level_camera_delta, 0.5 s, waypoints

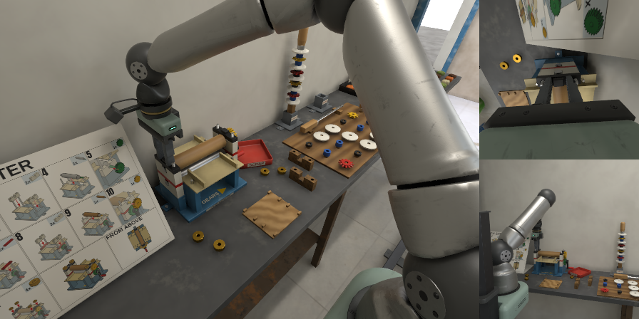R -169 403 516, 1 100 0, -70 0 72, 27. Base. Camera 569, 1 62 78, 100 -2 0

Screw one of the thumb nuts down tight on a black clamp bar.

R503475501500501500517 B500500500
